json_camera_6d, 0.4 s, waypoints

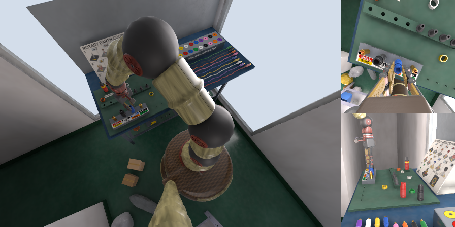R -270 -47 858, -3 41 91, 61 -71 34, 22. Camera 1736, 0 -41 -91
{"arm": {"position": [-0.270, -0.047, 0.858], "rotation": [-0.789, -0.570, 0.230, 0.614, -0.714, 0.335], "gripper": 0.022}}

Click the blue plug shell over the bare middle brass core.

{"arm": {"position": [-0.270, -0.046, 0.856], "rotation": [-0.789, -0.566, 0.239, 0.614, -0.712, 0.340], "gripper": 0.034}}
